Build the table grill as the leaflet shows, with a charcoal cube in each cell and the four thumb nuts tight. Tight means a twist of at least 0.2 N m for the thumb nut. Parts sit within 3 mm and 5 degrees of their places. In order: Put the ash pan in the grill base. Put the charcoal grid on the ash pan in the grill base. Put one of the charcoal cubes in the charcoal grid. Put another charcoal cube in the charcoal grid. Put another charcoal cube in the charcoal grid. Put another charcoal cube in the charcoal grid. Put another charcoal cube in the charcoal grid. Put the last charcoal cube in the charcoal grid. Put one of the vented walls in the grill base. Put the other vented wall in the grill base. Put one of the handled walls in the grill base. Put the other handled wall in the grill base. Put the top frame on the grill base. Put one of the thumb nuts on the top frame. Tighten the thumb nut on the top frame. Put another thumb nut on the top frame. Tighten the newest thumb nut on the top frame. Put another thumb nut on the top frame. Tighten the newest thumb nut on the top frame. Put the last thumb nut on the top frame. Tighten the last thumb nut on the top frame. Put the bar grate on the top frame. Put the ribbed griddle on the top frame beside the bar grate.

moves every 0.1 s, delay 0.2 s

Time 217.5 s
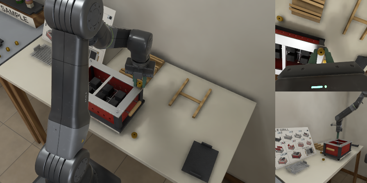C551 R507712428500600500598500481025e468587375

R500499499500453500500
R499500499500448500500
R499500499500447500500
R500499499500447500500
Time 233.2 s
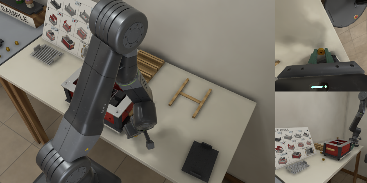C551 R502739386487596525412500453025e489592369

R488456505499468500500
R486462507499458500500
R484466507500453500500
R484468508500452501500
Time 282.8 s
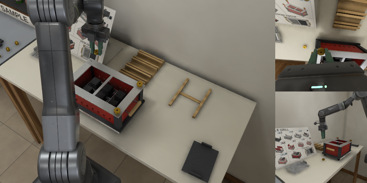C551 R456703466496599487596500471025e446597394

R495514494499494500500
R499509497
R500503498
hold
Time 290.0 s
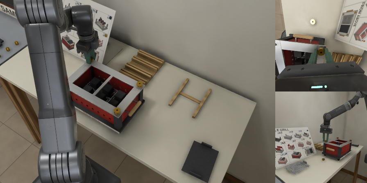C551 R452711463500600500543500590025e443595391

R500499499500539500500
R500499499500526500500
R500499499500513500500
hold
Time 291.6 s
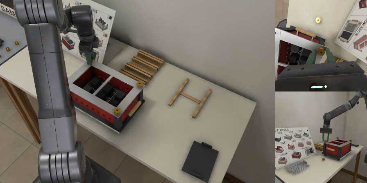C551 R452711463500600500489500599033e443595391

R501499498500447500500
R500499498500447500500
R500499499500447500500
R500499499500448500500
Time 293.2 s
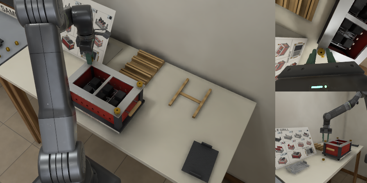C551 R452711463500600499505499400033e443595391

R500500499500447500500
R500500499500447500500
R500499498500449500500
R500498498500461500500
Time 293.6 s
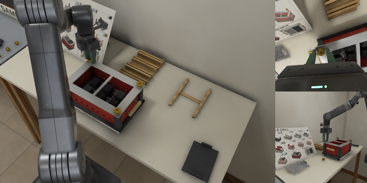C551 R452711463500600500575500434033e443595391

R500499498500474500500
R501499499500487500500
hold
hold
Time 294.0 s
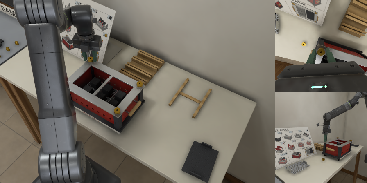C551 R452711463500600500600500490033e443595391

hold
R500499498501508500467
R500499498501519500500
R500499499500534500500
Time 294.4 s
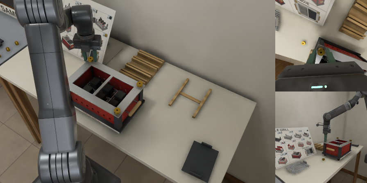C551 R452711463500600500599500486033e443595391

R500500499500547500500
R501500499500552500500
R501500499500553500500
R501500499500553500500
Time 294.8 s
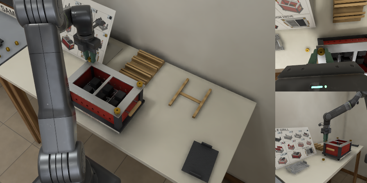C551 R452711463500600500572500431024e443595391

R501500499501553500500
R501500499500553500500
R501500498500550500500
R501500498500538500500
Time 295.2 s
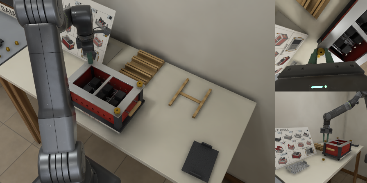C551 R452711463500600500511500401024e443595391

R501500498500525500500
R501500498500519500500
R501500498500518500500
R501500498500518500500
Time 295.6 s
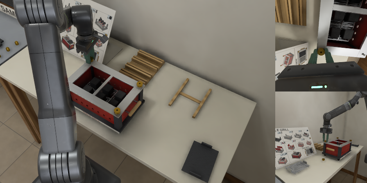C551 R452711463500600500457500410024e443595391

R501500498500520500500
R501500498500532500500
R501500498500542500500
R501500498500536500500
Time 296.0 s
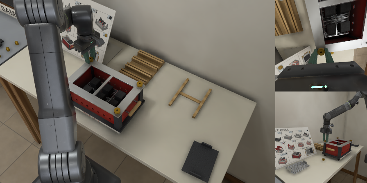C551 R452711463500600500428500431024e443595391

R501500498500525499500
R501500498500519499500
R501500498500518500500
R501500498500517500500
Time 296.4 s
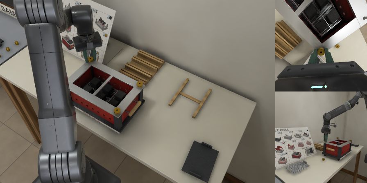C551 R452711463500600500405500468024e443595391

R501500498500519500500
R501500498500532500500
R501500497500543500500
R501500497500537500500
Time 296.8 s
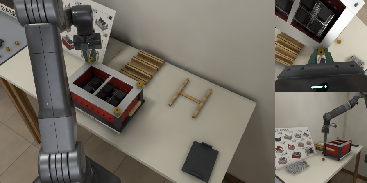C551 R452711463500600500400500494024e443595391

R500500497500525500500
R500500498500519500500
R500500498500517500500
R500500498500517500500
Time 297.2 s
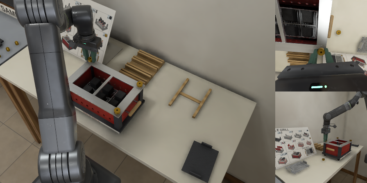C551 R452711463500600500411500545024e443595391

R500500498500520500500
R500500498500532500500
R500500498500545500500
R500500498500552500500
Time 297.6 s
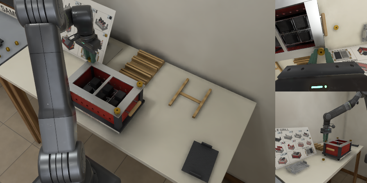C551 R452711463500600500432500573024e443595391

R500500498500550500500
R500499498500538500500
R500499498500525500500
R500499498500519500500
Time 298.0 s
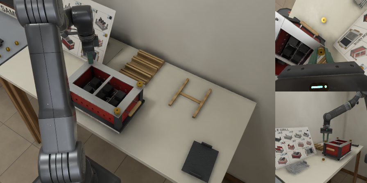C551 R452711463500600500489500599024e443595391

R500499498500518500500
R500499498500517500500
R500499498500519500500
R500499498500532501500
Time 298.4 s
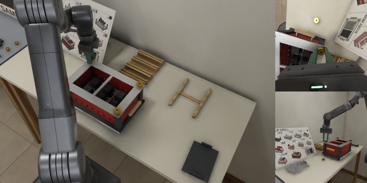C551 R452711463500600500522500597024e443595391

R500499498500546501500
R500499499500552500500
R500499499500549500500
R500499499500533500500
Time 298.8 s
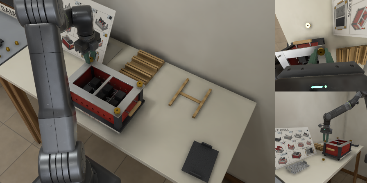C551 R452711463500600500574500567024e443595391

R500499499500517500500
R500499499500509500500
R500499499500507500500
R500499499500507501500
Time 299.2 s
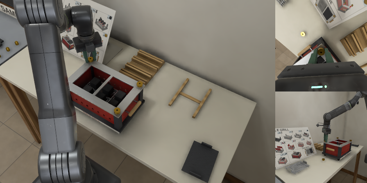C551 R452711463500600500593500538024e443595391

R500499499500506501500
R500499499500504500500
hold
hold
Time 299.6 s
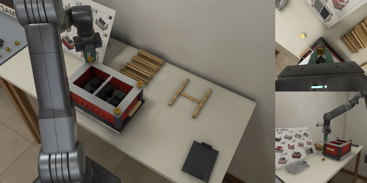C551 R452711463500600500595500530024e443595391

R500499499500491500510
R500499499500480500508
R500499499500466500500
R500499499500454500500
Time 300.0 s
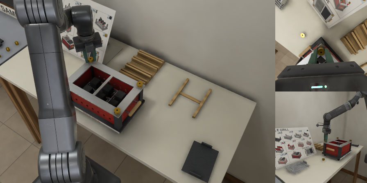C551 R452711463500600500590500543024e443595391

R500499499500448500500
R501500498500447500500
R501500498500447500500
R501499498500447500500
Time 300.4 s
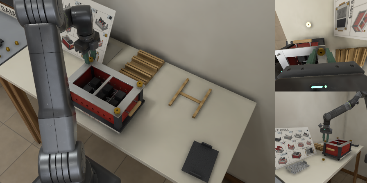C551 R452711463500600500538500592032e443595391

R500499499500447500500
R500499499500447500500
R500499498499447500500
R501499498500447500500
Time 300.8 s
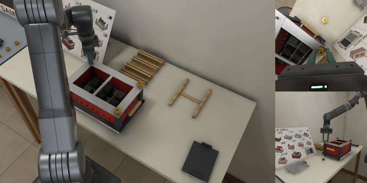C551 R452711463500600500470500595032e443595391

R501499499500447500500
R500499499500447500500
R500499499500447500500
R500499498500447500500
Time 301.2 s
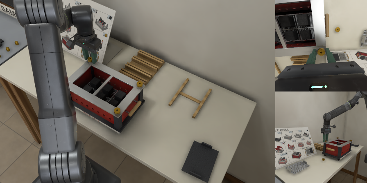C551 R452711463500600500407500536032e443595391

R501499498500447500500
R501499498500447500500
R500499499500447500500
R500499499500447500500
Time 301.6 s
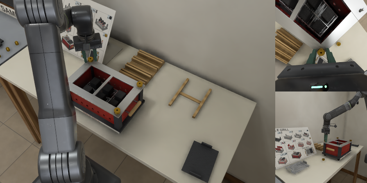C551 R452711463500600500409500458032e443595391

R500499499500447500500
R501499498500447500500
R501499498500447500500
R500499499500448500500
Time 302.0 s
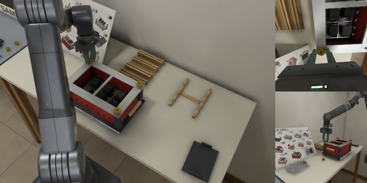C551 R452711463500600500467500406032e443595391

R500499499500448500500
R500499498500447500500
R501499498500447500500
R501499499501447501500
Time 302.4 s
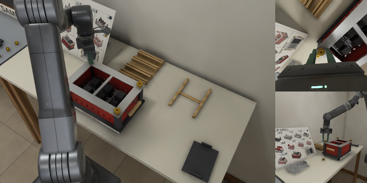C551 R452711463500600500535500406032e443595391

R500499499500447501500
R500499498500449500500
R500499498500460500500
R500499499501474500500
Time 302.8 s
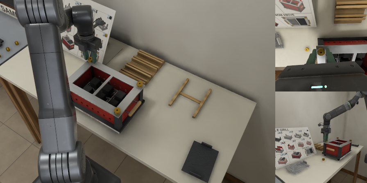C551 R452711463500600500595500468032e443595391

R501499499501487500500
hold
hold
R500499499500500500500
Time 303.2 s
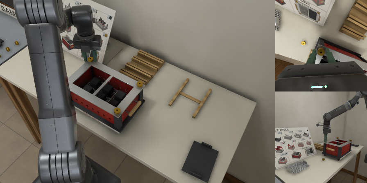C551 R452711463500600500600500492032e443595391

R500499499500501500467
R500500498500509500500
R500500498500519500500
R500499499500534500500
R501499499500544500500
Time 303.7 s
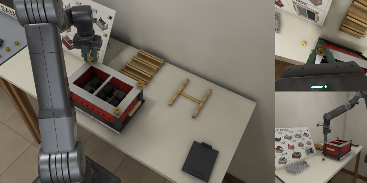C551 R452712463500600500598500478032e443595391

R501499499500537500500
R501499499500525500500
R501499499500499500500
hold
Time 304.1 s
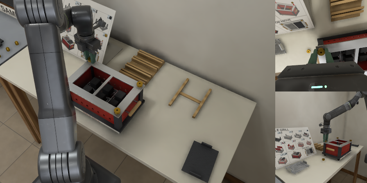C551 R452712463500600500573500432025e443595391

hold
hold
hold
R501499499500508500500
R501499499500519500500
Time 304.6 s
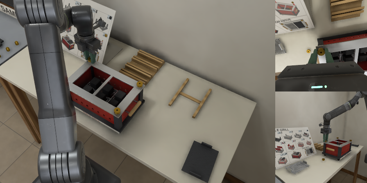C551 R452712463500600500579500438025e443595391

R501499499500533500500
R501499499500545500500
R501499499500550500500
R501499498500551500500
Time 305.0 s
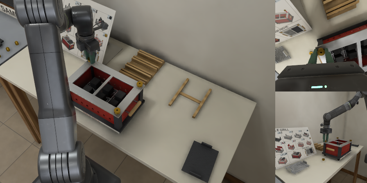C551 R452712463500600500551500414025e443595391

R501499498500552500500
R501499498500552500500
R501499498500551500500
R501499498500551500500
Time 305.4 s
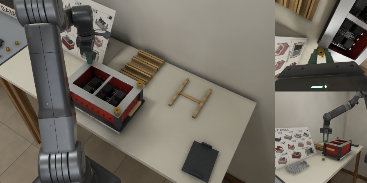C551 R452712463500600500487500401025e443595391

R501499498500552500500
R501499498500552500500
R501499498500552500500
R501499498500552500500
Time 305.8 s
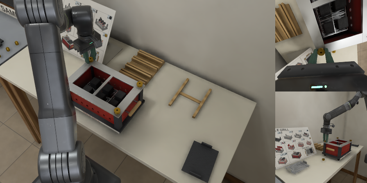C551 R452712463500600500416500446025e443595391

R501499498500551500500
R501499498500551500500
R501499498500552500500
R501499498500552500500
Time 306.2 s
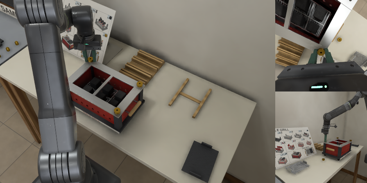C551 R452712463500600500402500520025e443595391

R501499498500551500500
R501499498500551500500
R501499498500552500500
R501499498500552500500
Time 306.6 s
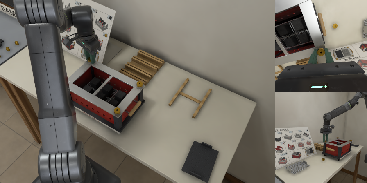C551 R452712463500600500443500582025e443595391

R500499498500552500500
R500499498500552500500
R500499498500551500500
R501499498500551500500
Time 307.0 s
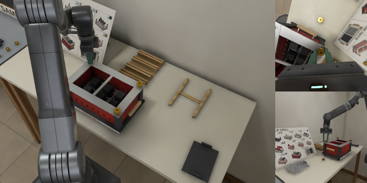C551 R452712463500600500518500598025e443595391

R501499498500551500500
R501499498500549500500
R501499498500538500500
R501499498500526500500
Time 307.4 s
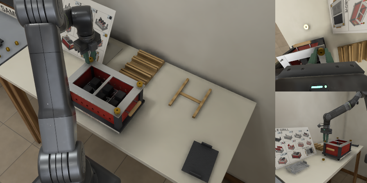C551 R452712463500600500581500559025e443595391

R501499498500513500500
R501499499500504500500
hold
hold
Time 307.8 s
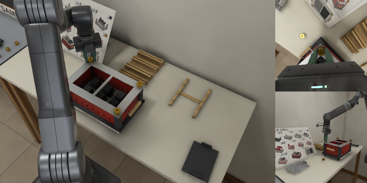C551 R452712463500600500595500530025e443595391

R501499499500491500510
R501499498500480500508
R501499498500465500500
R500499499500453500500
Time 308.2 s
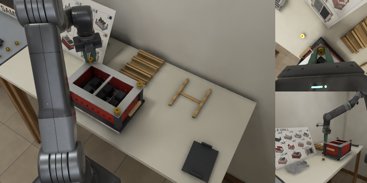C551 R452712463500600500594500534025e443595391

R500499499500448500500
R500499499500447500500
R501499499500447501500
R500499499500447501500
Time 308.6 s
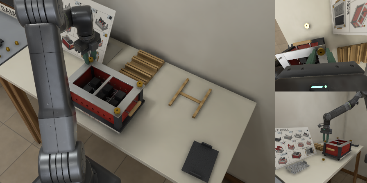C551 R452712463501600500547500588033e443595391

R500499498500447500500
R500499498500447500500
R500499498500447500500
R501499499500447500500
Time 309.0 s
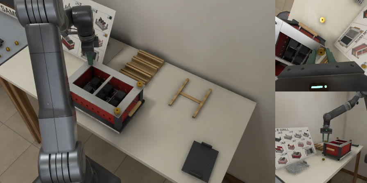C551 R452712463500600500470500595033e443595391

R501499499500447500500
R501499499500447500500
R500499498500447500500
R500499498500447500500
